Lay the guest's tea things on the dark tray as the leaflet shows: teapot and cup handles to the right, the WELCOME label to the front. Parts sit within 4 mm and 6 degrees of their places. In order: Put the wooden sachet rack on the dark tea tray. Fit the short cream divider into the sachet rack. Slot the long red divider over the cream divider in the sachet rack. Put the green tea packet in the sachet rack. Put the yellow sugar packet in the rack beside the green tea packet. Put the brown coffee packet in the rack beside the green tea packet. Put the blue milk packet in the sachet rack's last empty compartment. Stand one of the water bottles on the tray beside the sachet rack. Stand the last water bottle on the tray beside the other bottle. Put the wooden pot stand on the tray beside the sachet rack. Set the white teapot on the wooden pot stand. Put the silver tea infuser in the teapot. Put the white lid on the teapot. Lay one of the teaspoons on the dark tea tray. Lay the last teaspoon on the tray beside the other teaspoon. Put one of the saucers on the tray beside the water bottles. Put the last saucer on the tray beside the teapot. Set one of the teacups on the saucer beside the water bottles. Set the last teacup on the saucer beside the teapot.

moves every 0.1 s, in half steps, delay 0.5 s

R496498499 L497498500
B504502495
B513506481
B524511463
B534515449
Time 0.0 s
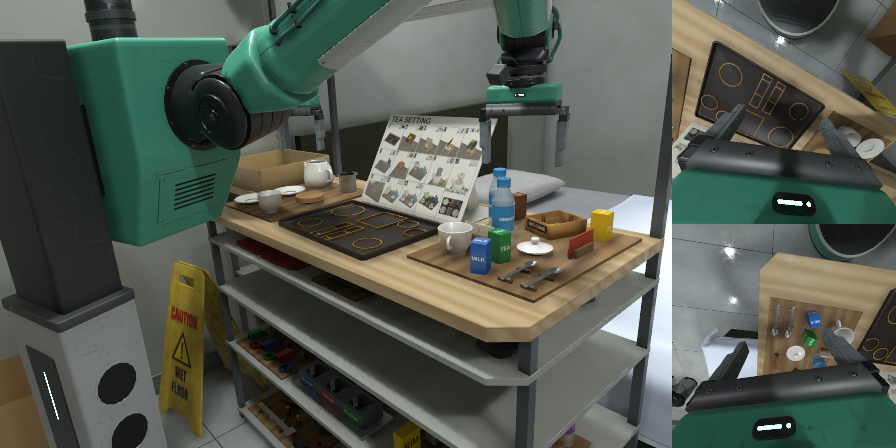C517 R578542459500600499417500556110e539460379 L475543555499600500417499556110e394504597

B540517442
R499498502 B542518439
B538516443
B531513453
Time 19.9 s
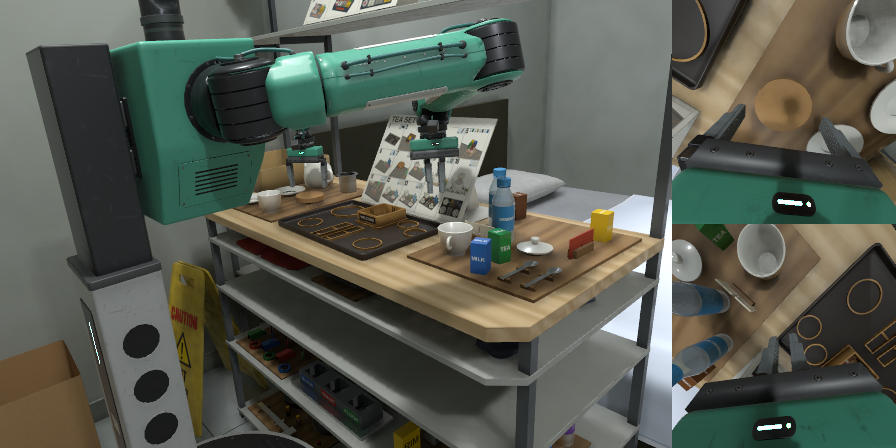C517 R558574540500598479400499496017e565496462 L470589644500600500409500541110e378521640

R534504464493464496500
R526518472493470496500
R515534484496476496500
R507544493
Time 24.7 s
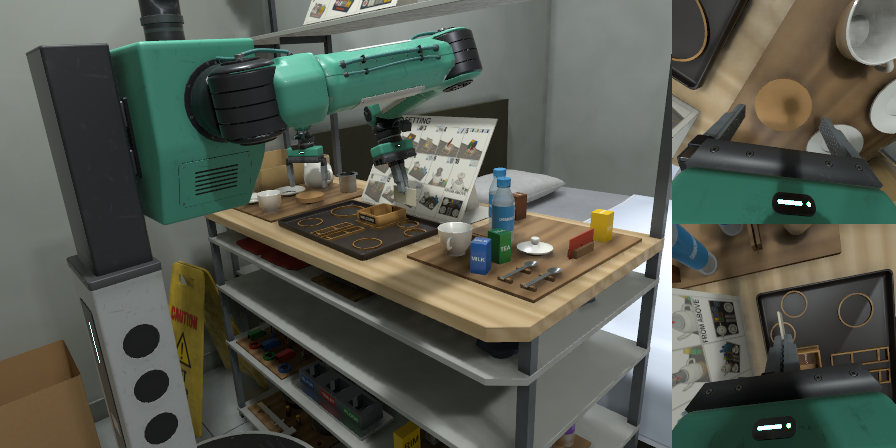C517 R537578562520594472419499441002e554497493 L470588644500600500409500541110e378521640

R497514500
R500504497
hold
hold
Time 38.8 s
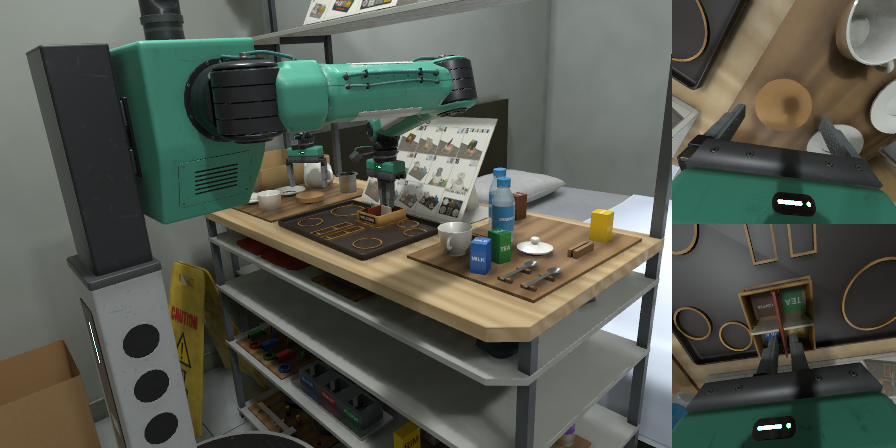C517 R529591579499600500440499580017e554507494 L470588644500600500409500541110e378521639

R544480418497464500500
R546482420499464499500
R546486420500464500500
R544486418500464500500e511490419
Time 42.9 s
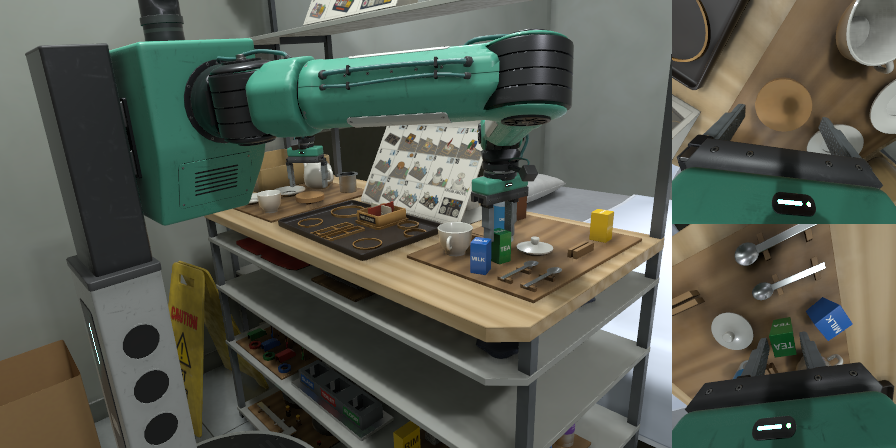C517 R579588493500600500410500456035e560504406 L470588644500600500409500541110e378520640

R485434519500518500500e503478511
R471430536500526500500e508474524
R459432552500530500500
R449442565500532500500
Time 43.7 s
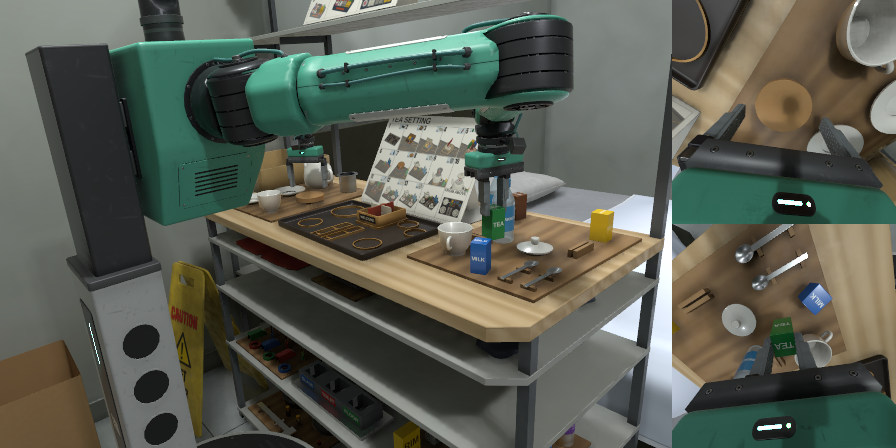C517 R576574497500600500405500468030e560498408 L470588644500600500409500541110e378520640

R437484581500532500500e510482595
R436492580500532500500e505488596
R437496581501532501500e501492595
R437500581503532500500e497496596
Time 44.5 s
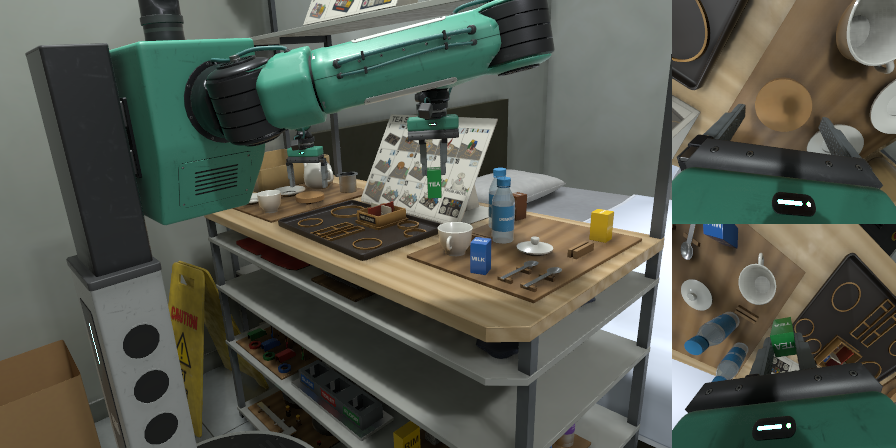C517 R551560531500600499402500518030e566489441 L470589644500600500409500541110e378520640

R440520578501534499500
R441524574501534501500e469514591
R445528567501534501500e467512582
R455528556503534500500
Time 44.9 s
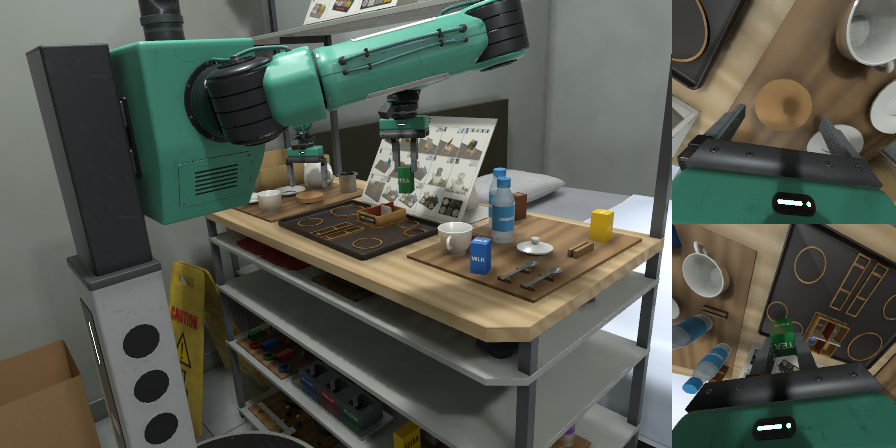C517 R537561549499600499409500542030e564488462 L470588644500600500409500541110e378520640

R464526543501532499500
R479526525500522500500
R492526509501510501500
R499516499503504500500
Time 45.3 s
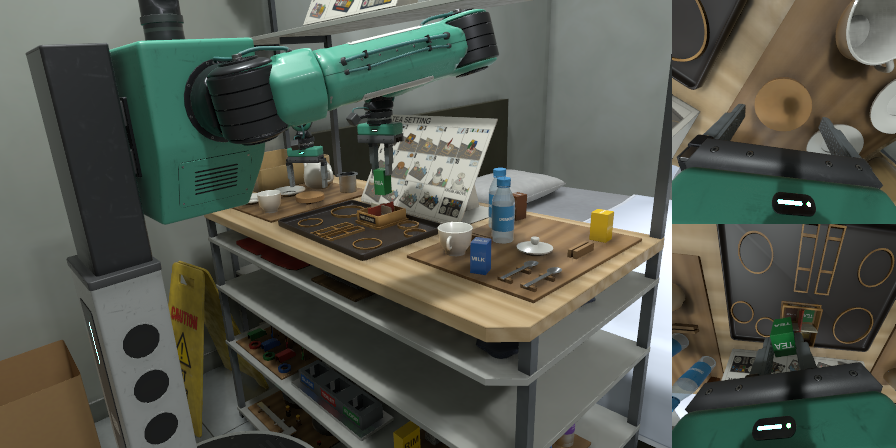C517 R524566567499600499423500564030e558490483 L470589644500600500409500541110e378520640

hold
hold
hold
hold
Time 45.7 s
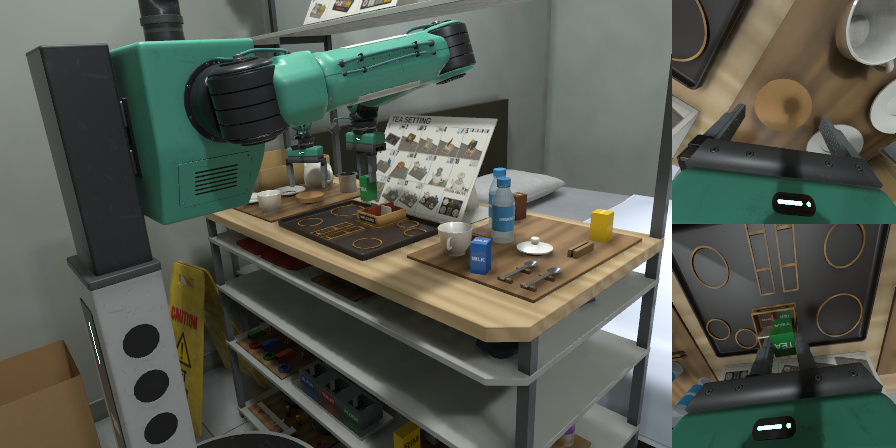C517 R516573577500600499439501580030e552494495 L470588644500600500409500541110e378520640

hold
R501498496
R503498494
hold
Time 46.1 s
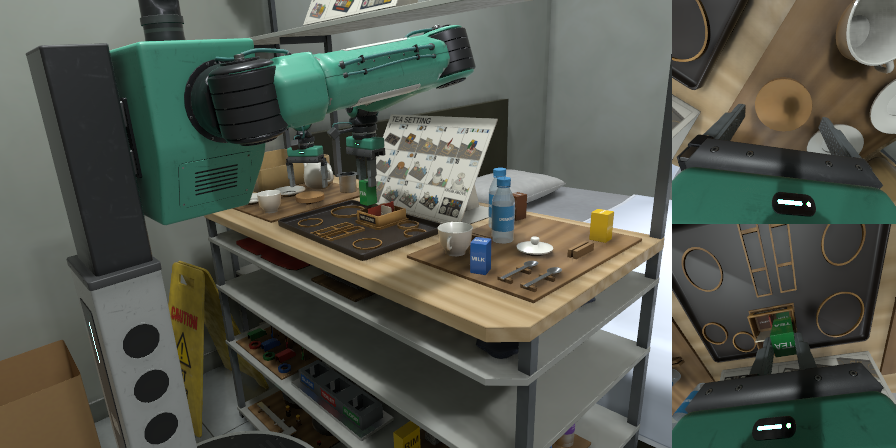C517 R516575577499600500441500581030e553495495 L470588644500600500409500541110e378520640

hold
hold
R500504497
R500510497499500501500
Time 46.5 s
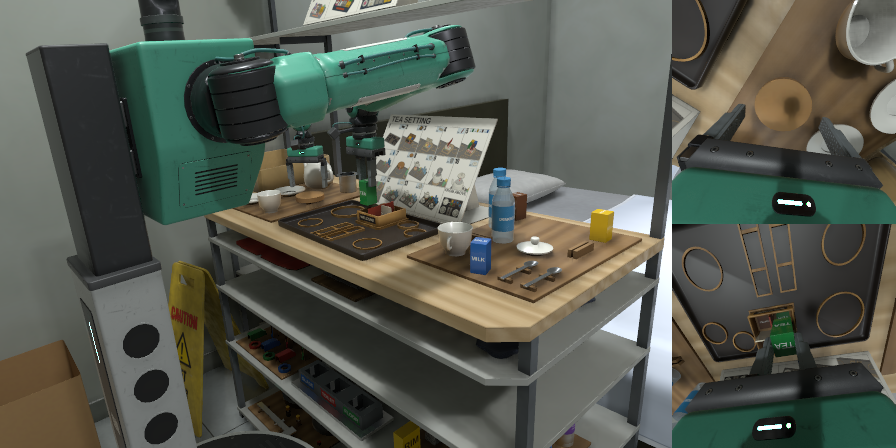C517 R516575577500600500441500581030e553495495 L470588644500600500409500541110e378520640

R500512497
R501514496
R500522494
R498530496
R499534499
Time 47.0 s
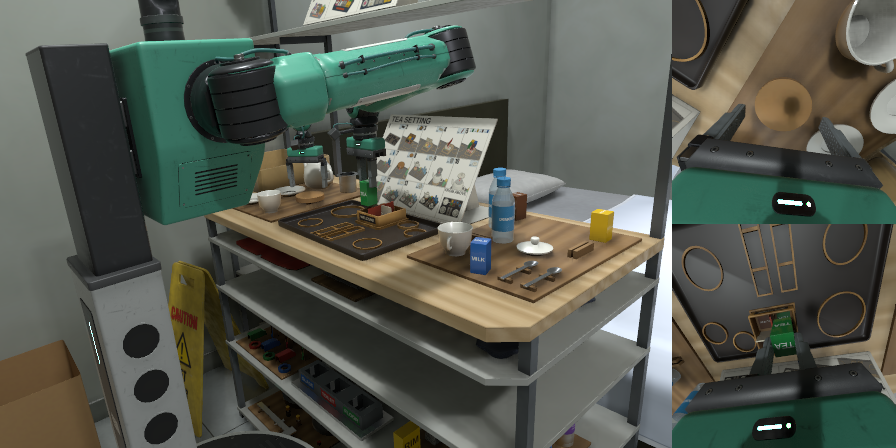C517 R516576577499600500441500581030e553495495 L470588644500600500409500541110e378520640

R499532499e495518511
R498526496e496510507
R498518496
hold
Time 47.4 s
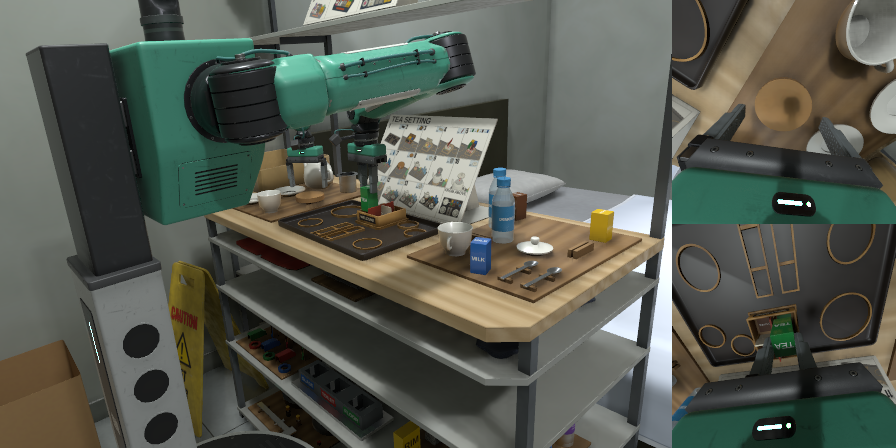C517 R517581577499600499441500581030e553498495 L470588644500600500409500541110e378520640

R500500497500500500510
hold
hold
hold
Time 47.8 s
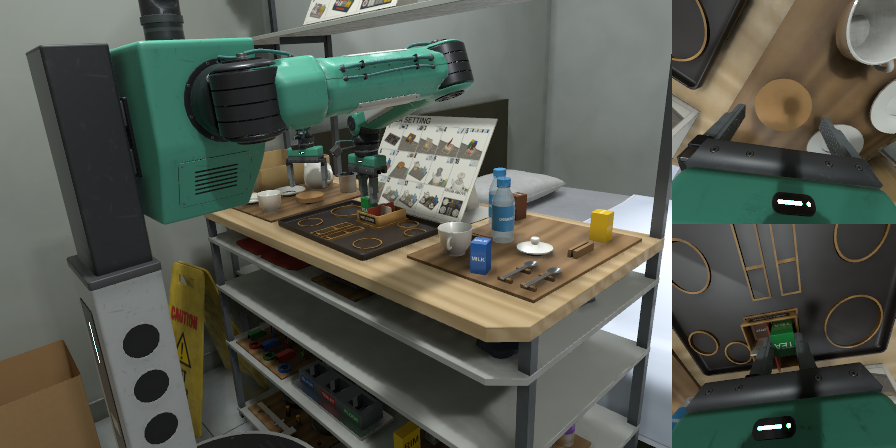C517 R516588577499600499441500581030e552501496 L470589644500600500409500541110e378520640

R500494497
R500476497
R504458496500502500500
R521448487500508500500
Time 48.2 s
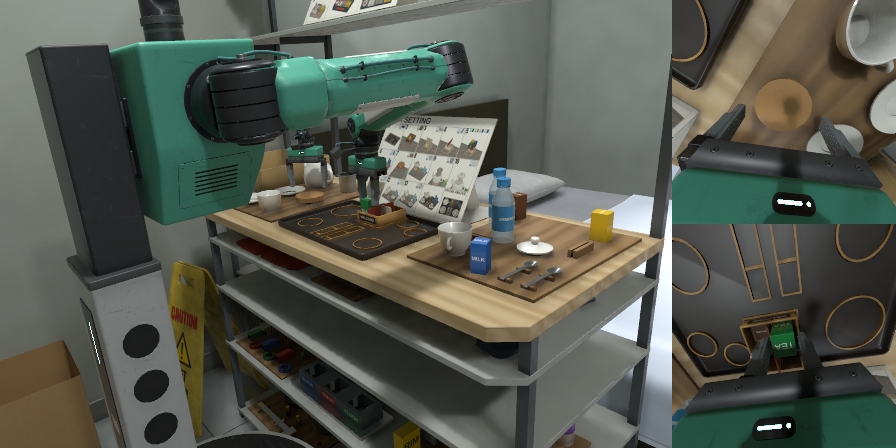C517 R516588577499600499441500581040e552502496 L470588644500600500409500541110e378520640

R539444476500514500518
R561444464500520500500
R578446458500524500500e525470441
R585450454500528500500e524470437
R586456452500528500500e522480436
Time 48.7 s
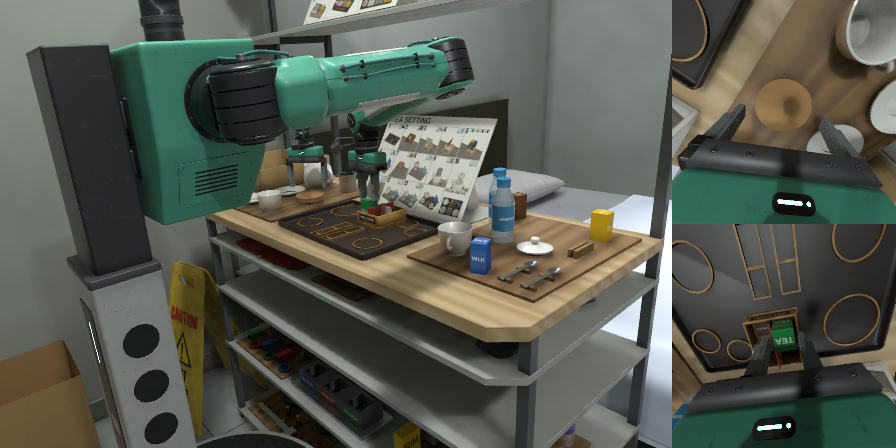C517 R517583577499600499441500581040e553500495 L470588644500600500409500541110e378520640

R588462451500528500500e520488439
R591464451500530500500e515486443
R592470449499530499500e513490446
R592474449499530499500e511496447
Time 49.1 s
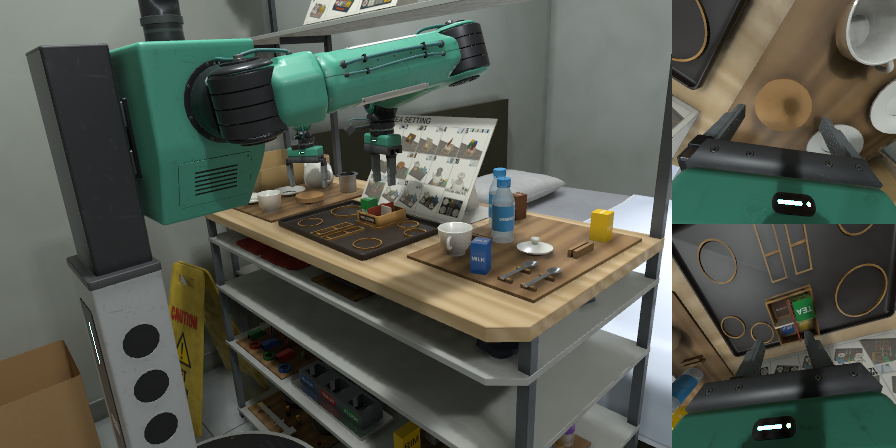C517 R530572570499600499453500589058e558493484 L470588644500600500409500541110e378520640

R592478449500530500500e510500452
R593482451501530499500e507498457
R595488449501532499500e506502462
R593492448499532499500e505508466
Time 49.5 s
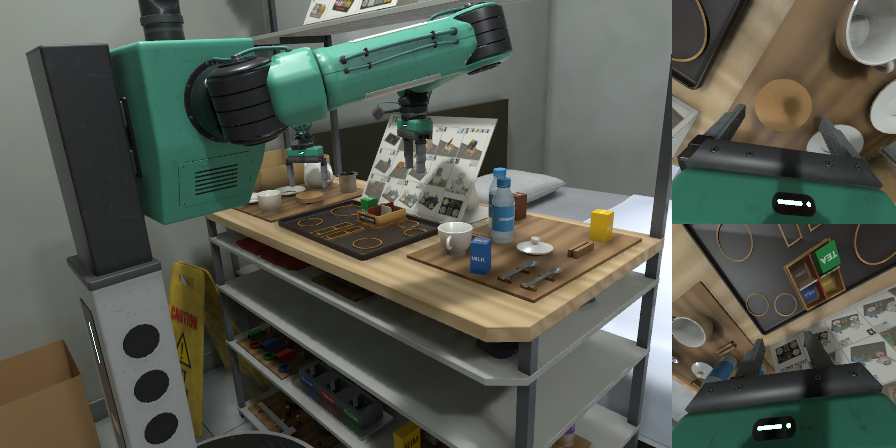C517 R549563560499600500474500597058e562488470 L470588644500600500409500541110e378520640

R593498448499530499500e504508473
R595502449500530500500e502508477
R595504449500530500500
R592510449500530497500
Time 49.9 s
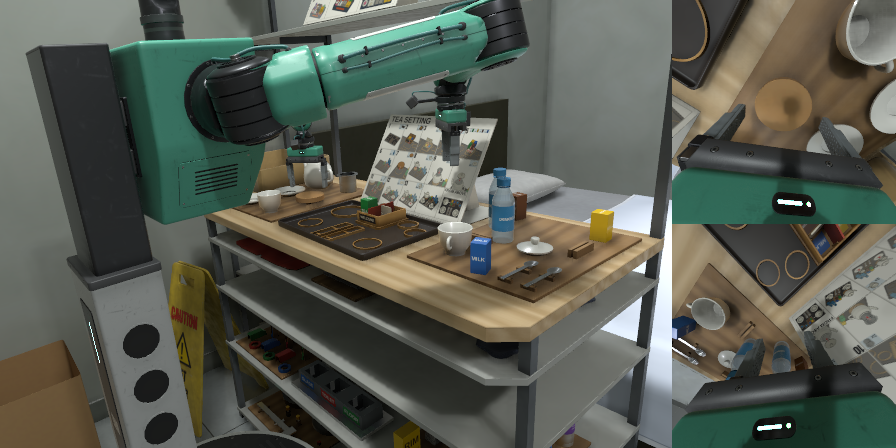C517 R570559550499600500497500600058e564487458 L470588644500600500409500541110e378520640

R591516448500530497500
R592518449500530500500e502516507
R591524451500530500500
R588528454500530497500
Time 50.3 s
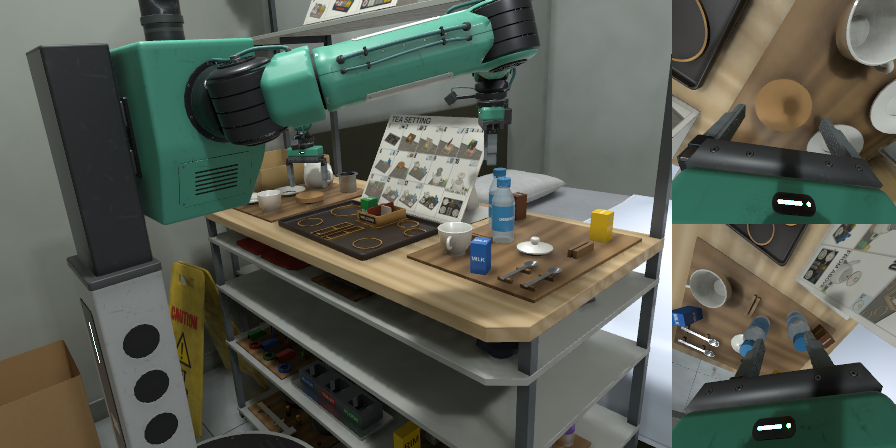C517 R591558539499600500521500598058e565488450 L470588644500600500409500541110e378520640

R586534452500530497500
R584538452500528497500
R577542457500526497500
R567542464501522499500
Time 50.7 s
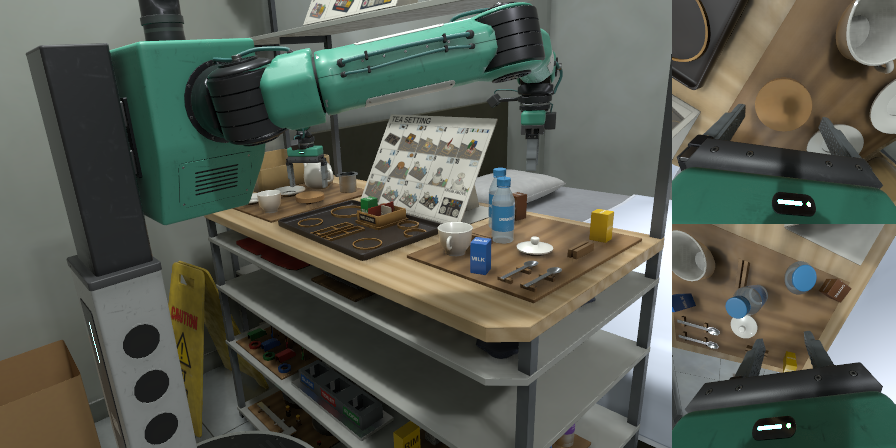C517 R612562528499600500543501590058e566492448 L470588644500600500409500541110e378520640

R546542475500516500500
R526538484499508499500
R510520493500504497500
hold
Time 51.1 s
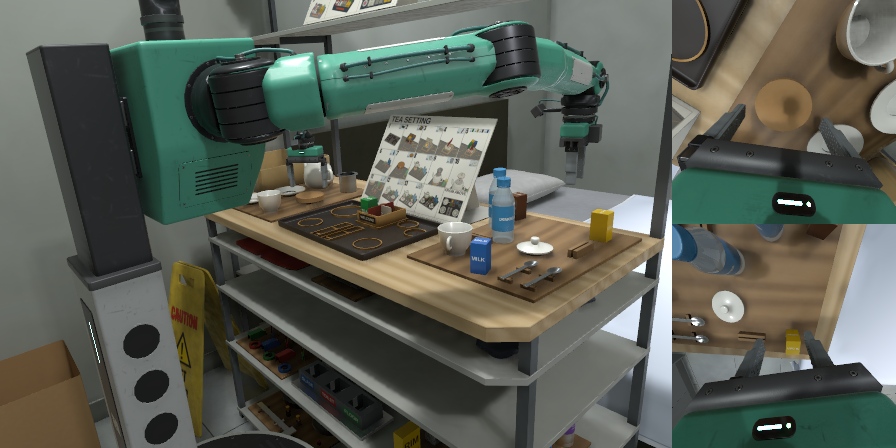C517 R632569518499600500562501578058e566499452 L470588644500600500409500541110e378520640

R494498497
hold
R496502499
R493520499500506500500
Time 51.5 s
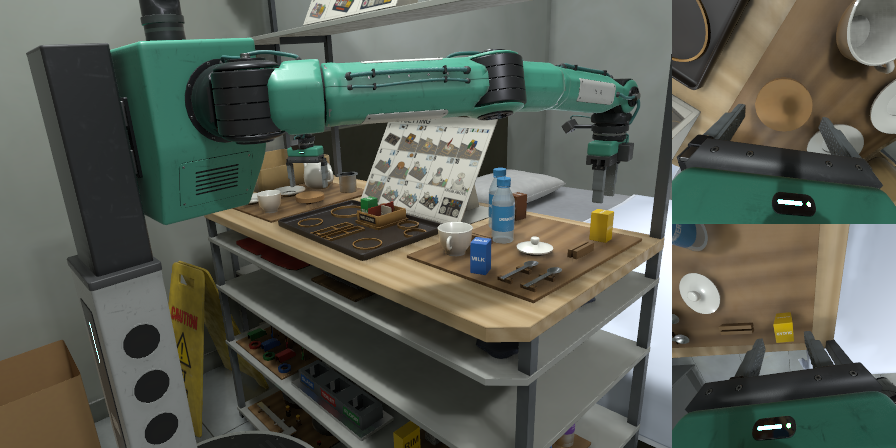C517 R643579512499600500572501570058e565509463 L470588644500600500409500541110e378520640

R490540499500512500500
R491540497
R496530499500504500500
R496514499
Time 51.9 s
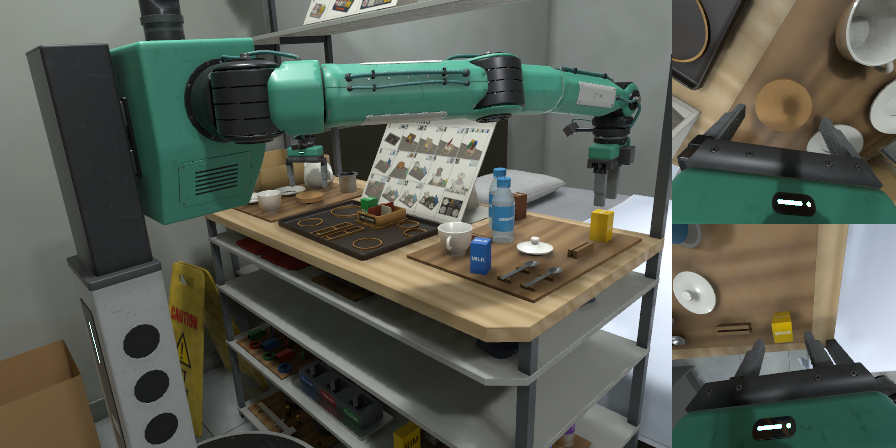C517 R644580512500600500572500569058e565509463 L470588644500600500409500541110e378520640

hold
hold
R496498496
R496498496500500500460
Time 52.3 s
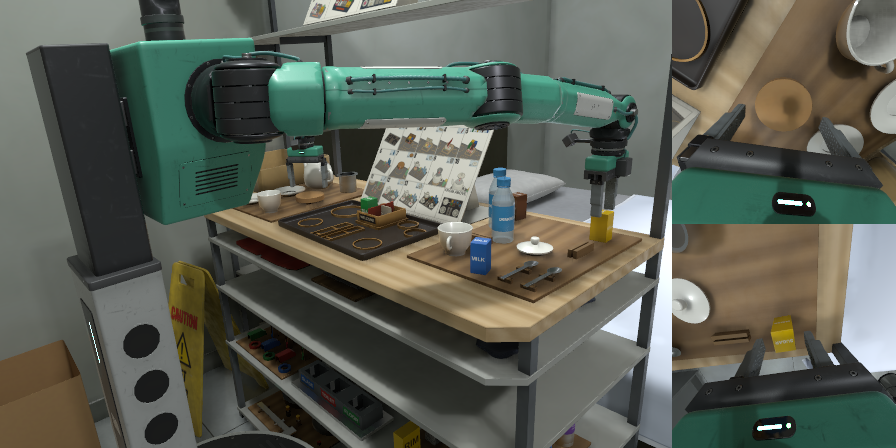C517 R643587512500600500576500565058e565513463 L470588644500600500409500541110e378520640

R496498499500500500460
R496498499500500500460
R494498497500500500469
R494494497
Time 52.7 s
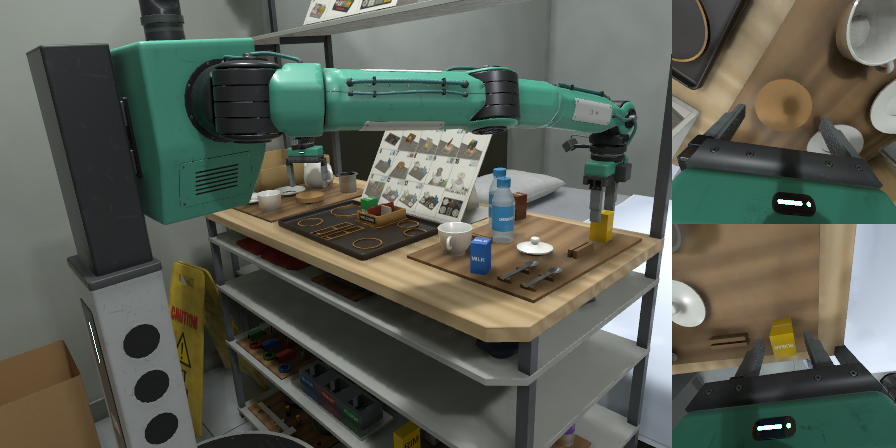C517 R643589512500600499576501564058e564514464 L470588644500600500409500541110e378520640

R494480497e497486503
R493462499501498499500
R483442506501494499500
R471430514500490500500
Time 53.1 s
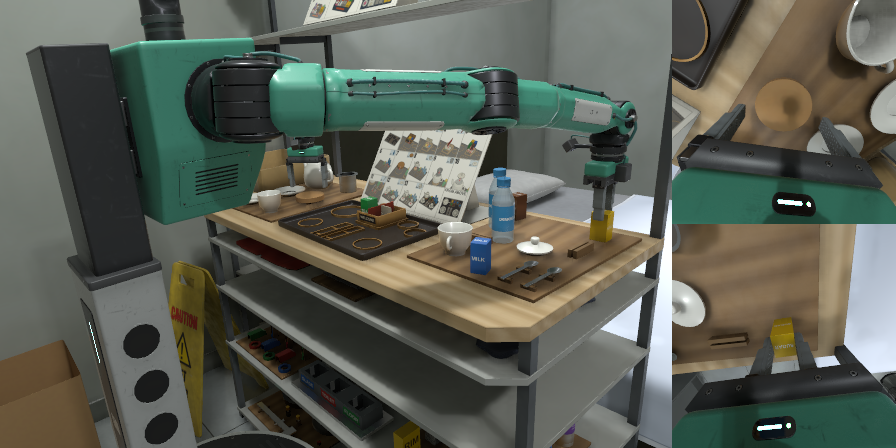C517 R643589512499600499576501564031e564514465 L470588644500600500409500541110e378520640

R457420522499486501500
R447416530499482501500e499450480
R437420537500478500500e498448482
R430426542500476500500e497454489
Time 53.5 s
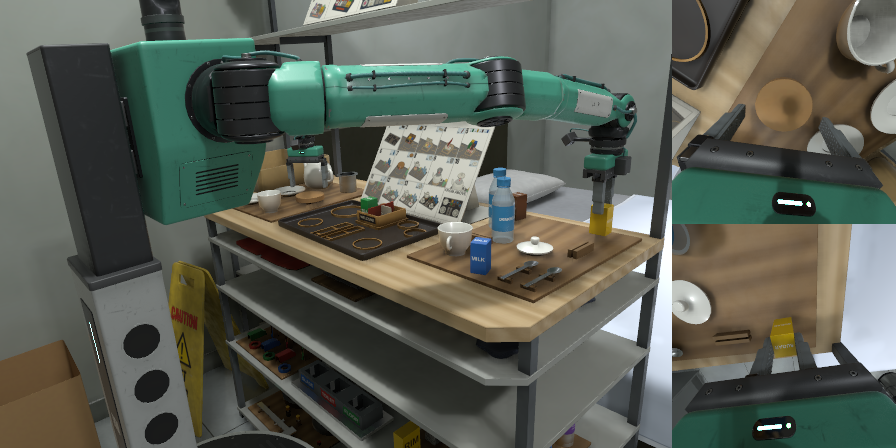C517 R642584512500600500576500565031e565511462 L470588644500600500409500541110e378520640

R425434545500474503500e494460497
R421442546500472503500
R418450549500470500500
R415456552500468500500
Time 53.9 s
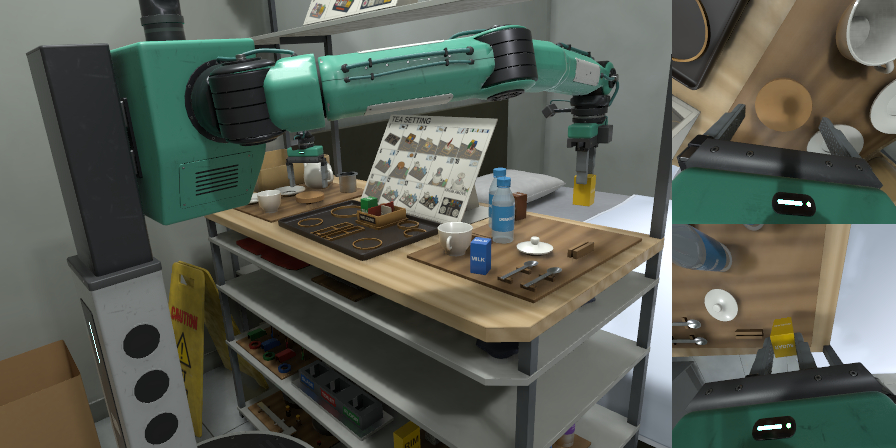C517 R633566518500600499567500574031e566499454 L470588644500600500409500541110e378520640

R412464552500468503500
R411470553500468503500e494480527
R409480552500468500500e494482530
R408486553500466500500e494488536
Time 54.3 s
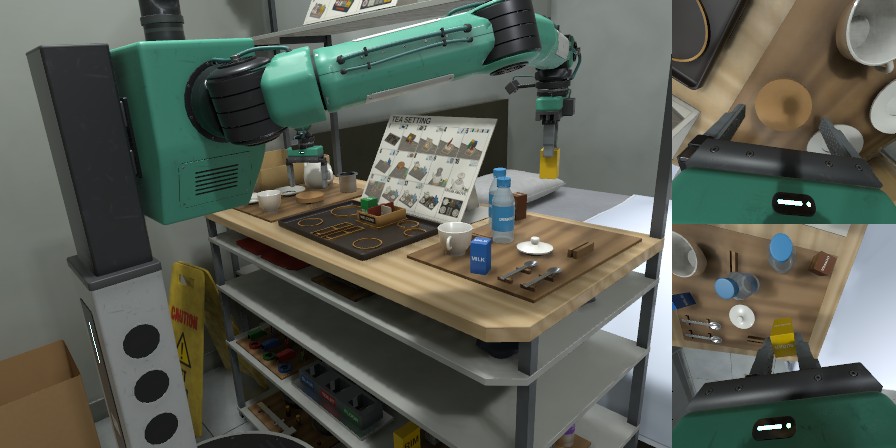C517 R616553528501600499551500586031e566489450 L470588644500600500409500541110e378520640

R407492555500466503500e493492543
R408498556501466501500
R410506555501466501500
R408512553500468500500
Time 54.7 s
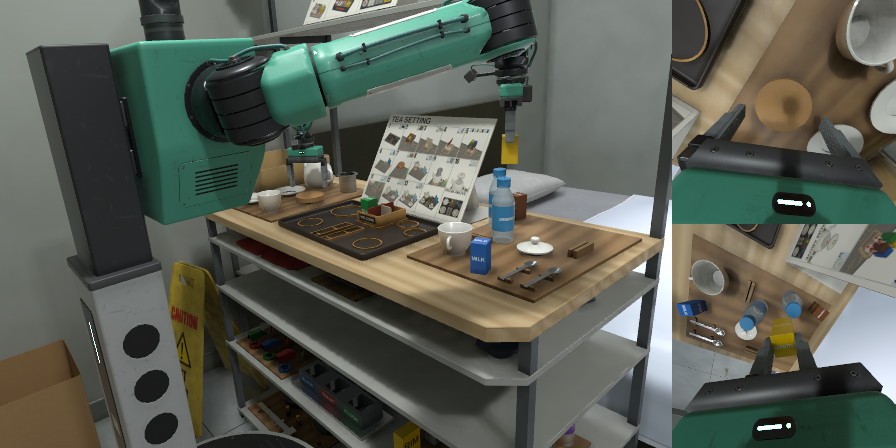C517 R597546540500600499528501596031e564484453 L470588644500600500409500541110e378520640

R409520552500468500500e489506555
R409524552501468501500e487510557
R411530551501468501500e486516561
R415538549500468500500e483520564
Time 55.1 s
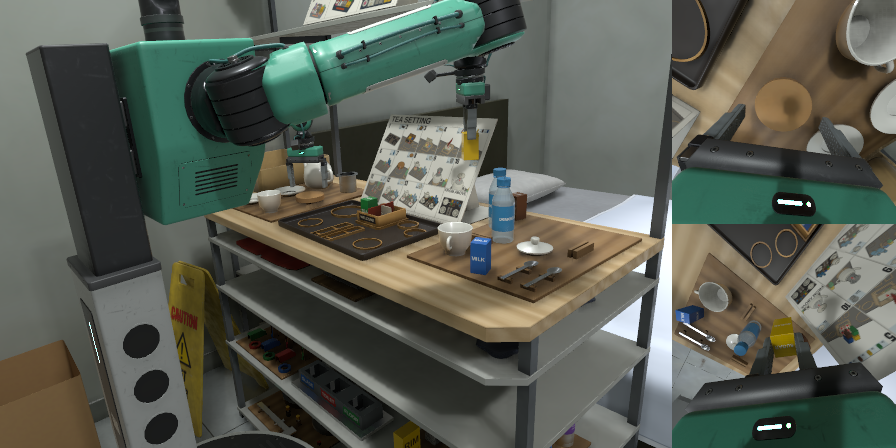C517 R577545553500600500502500600031e563482460 L470588644500600500409500541110e378520640

R419544547500470500500e481520564
R419548547501470501500
R422552545501470501500
R428554542500474500500
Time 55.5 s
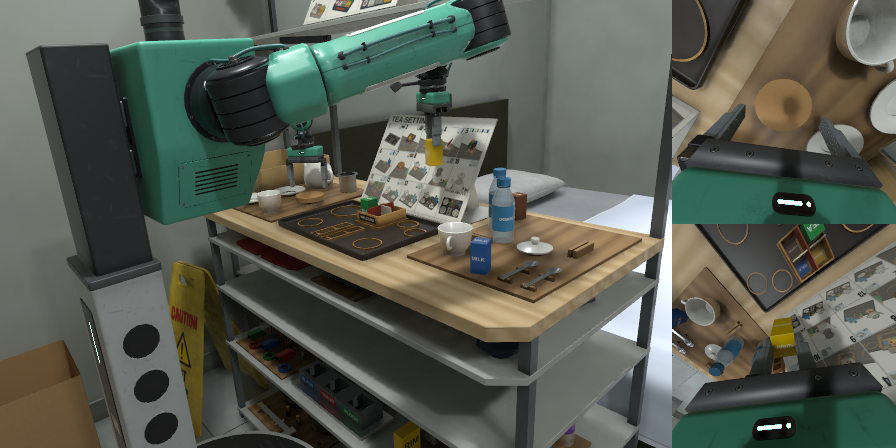C517 R557550565500600500477500597031e561483471 L470588644500600500409500541110e378520640

R440554534500478500500
R453550524501482501500e480528542
R473540511503490500500
R489530503
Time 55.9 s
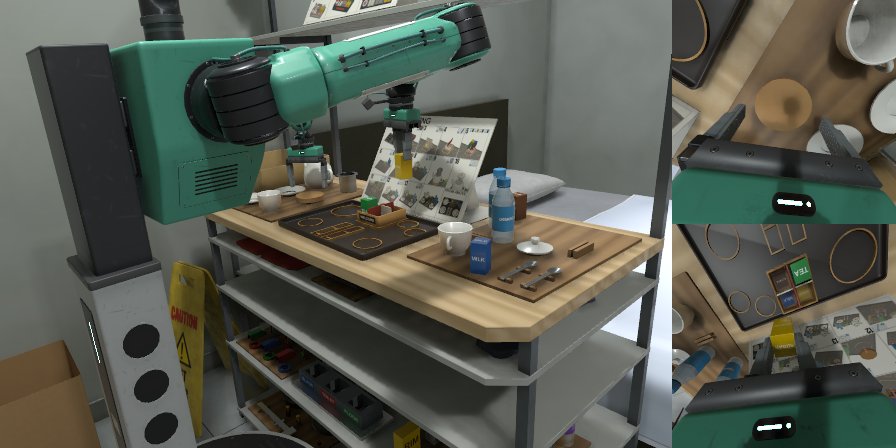C517 R539560576499600499455500589031e557487484 L470588644500600500409500541110e378520640

R497516497
R500504497
hold
hold
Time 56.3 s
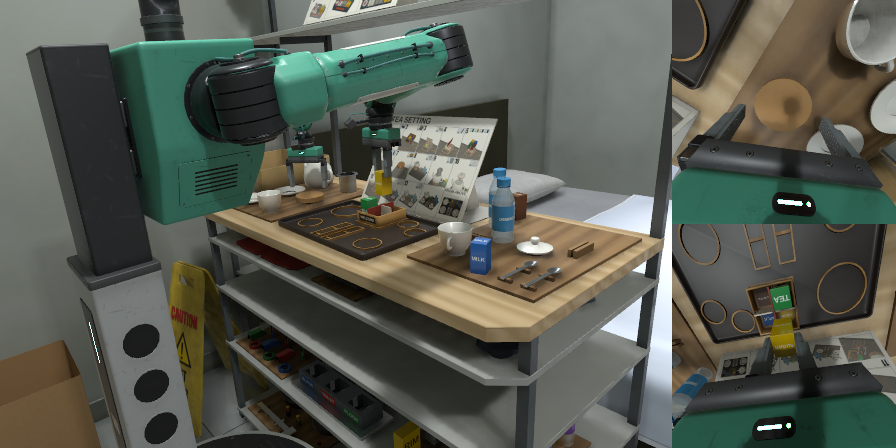C517 R527572584499600499442500581031e552494496 L470589644500600500409500541110e378520640

R500502497500498500500
R501508496
R501512496
R500514497
R498522496500498500500
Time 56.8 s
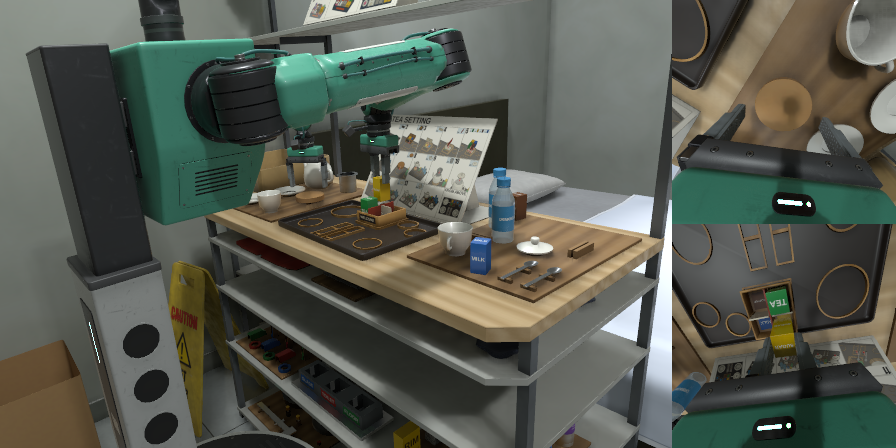C517 R526575584500600500441500581031e551496497 L470588644500600500409500541110e378520640

R498530496
R499534499500500500500
R499532499
R498526496
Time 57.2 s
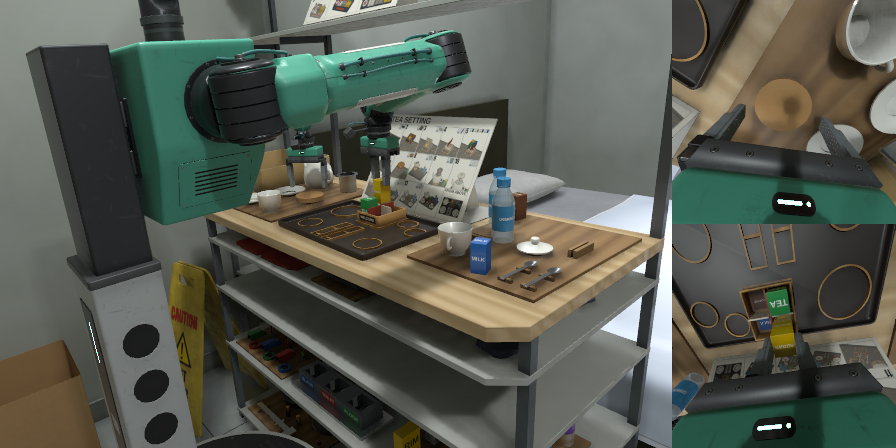C517 R526577584500600500441500580031e551497497 L470588644500600500409500541110e378520640

R500516497
R500508497
R500502497500500500510
hold
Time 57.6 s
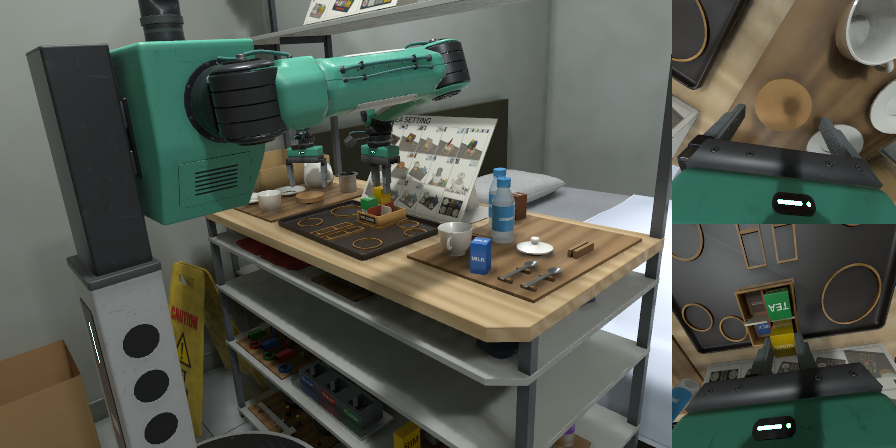C517 R526584584499600499440500580031e551501498 L470588644500600500409500541110e378520640

hold
hold
R498494496
R498476496e499484501
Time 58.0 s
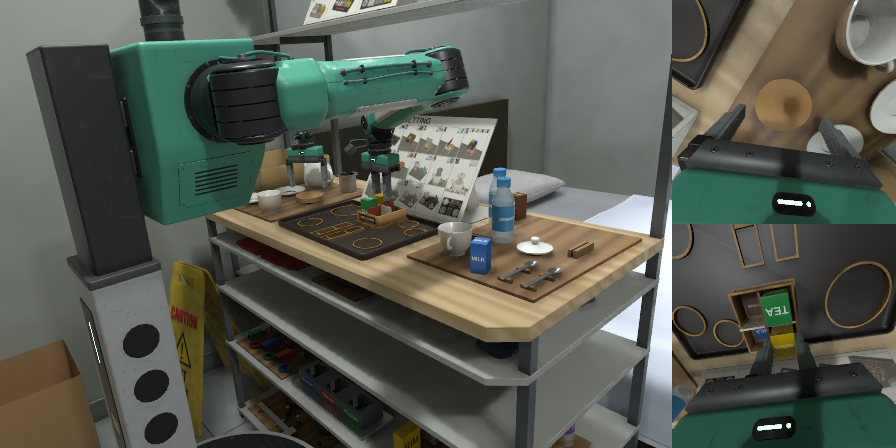C517 R526588584499600499440500580031e551504499 L470588644500600500409500541110e378520640

R501458496500502500500
R505448491499512504500
R511446483495522509522
R523440472492528512500
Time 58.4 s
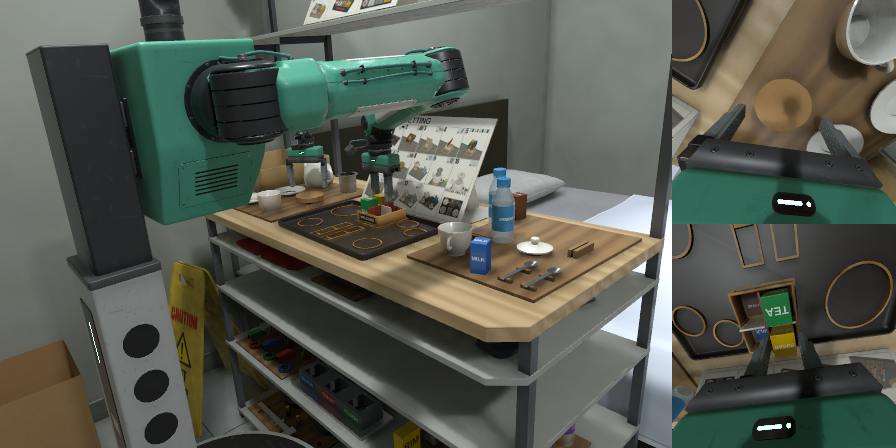C517 R526588584499600499440500580041e551504499 L470588644500600500409500541110e378520640

R532434464493532513500e519476463
R538430456495534514500e521470454
R541432451495532514500
R547434451496532513500
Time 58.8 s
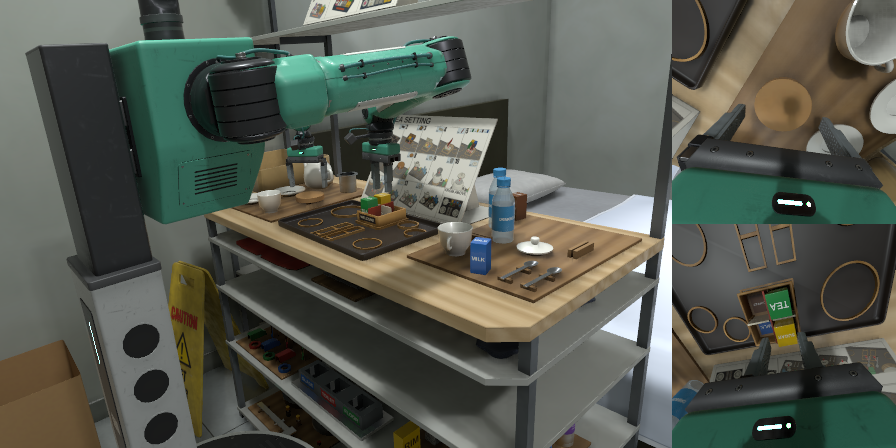C517 R527579583497600498445500584041e552500497 L470588644500600500409500541110e378520640

R550438451496532513500
R552442453496532516500
R553448456499532516500
R557456457500532514500e514494450
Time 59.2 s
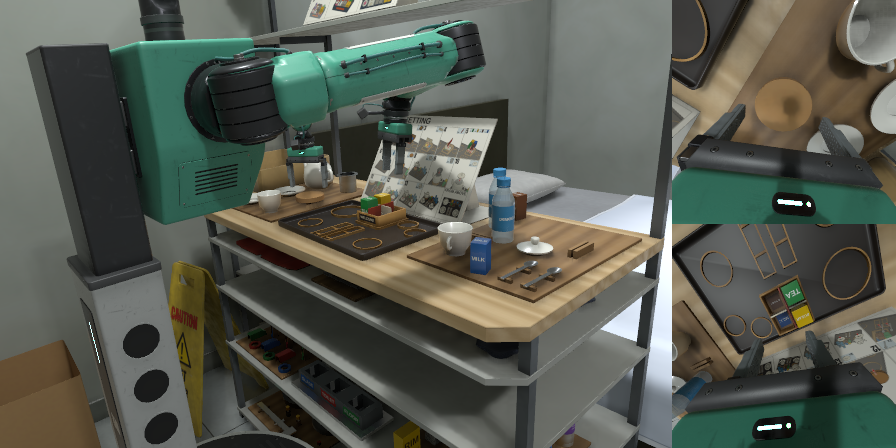C517 R534565575487599495467500594063e556494489 L470588644500600500409500541110e378520640

R558464462500532514500e510492457
R561474467500532514500
R563486471500532514500
R567492476503532514500
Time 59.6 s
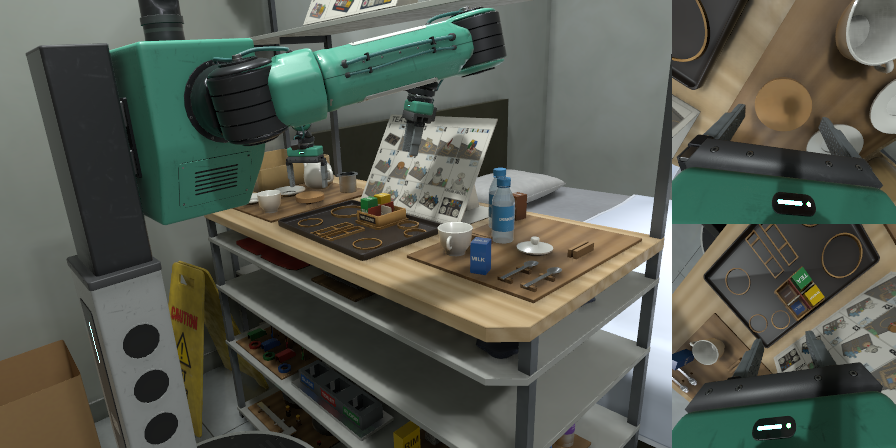C517 R546552565475597497491500600063e561490475 L470588644500600500409500541110e378520640

R567492481503534514500
R568490487505534513500
R569492491506532511500
R571500495507532513500
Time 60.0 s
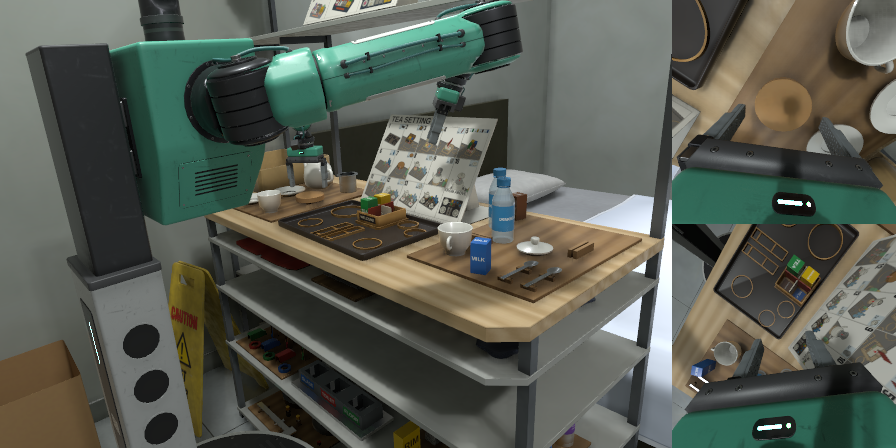C517 R559545558465594505516501599063e564489464 L470588644500600500409500541110e378520640

R571510501507532513500e502520510
R571522504509532511500e502526513
R570534508510532510500e502534518
R570546511510532510500
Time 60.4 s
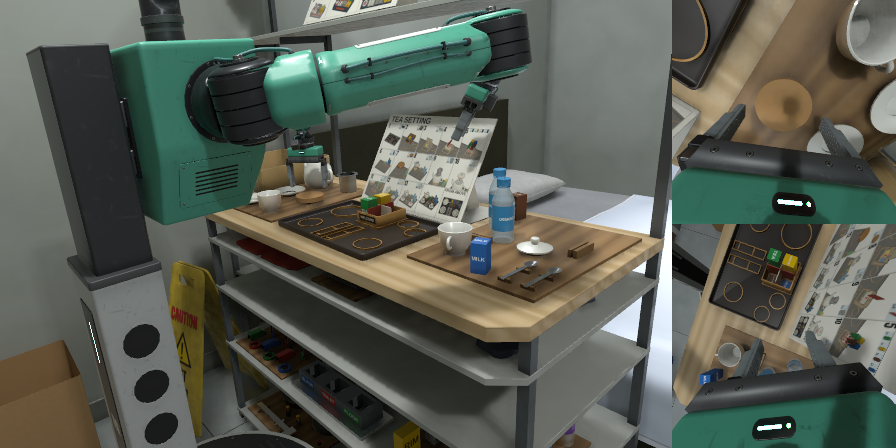C517 R574544555458589518541501591063e565492457 L470588644500600500409500541110e378520640

R568554512510532510500
R563566512512534508500
R558574511513534507500
R547576509511530505500
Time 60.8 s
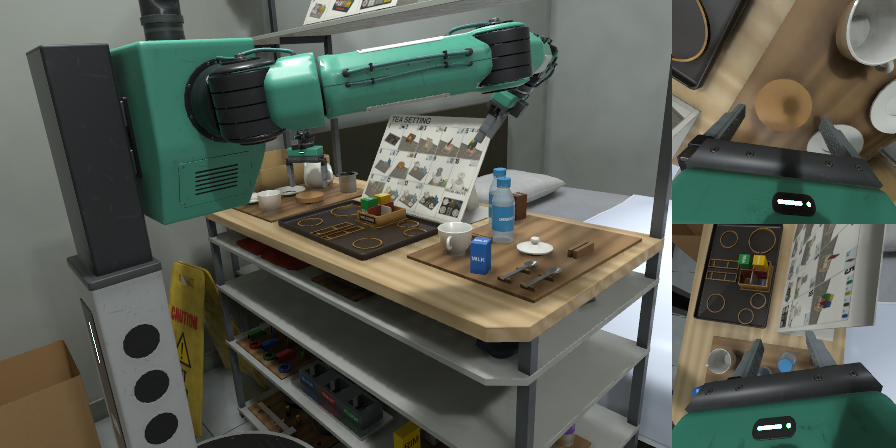C517 R590547556456584533562501579063e566497457 L470588644500600500409500541110e378520640

R534574508511526505500e493550519
R520564505510520504500
R510548501506514503500
R501526499503508500500
